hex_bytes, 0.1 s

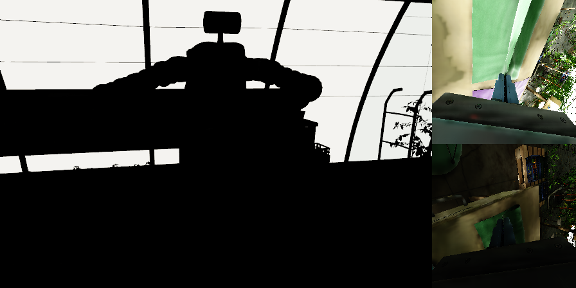R 116 441 1383, 65 74 14, 73 -67 16, 2. L 168 441 1161, 65 74 15, 73 -67 17, 2. Base. Camera 1282, 0 23 97, 100 -1 0

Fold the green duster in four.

800800800800800800F9F800800800800800800FFF800800800
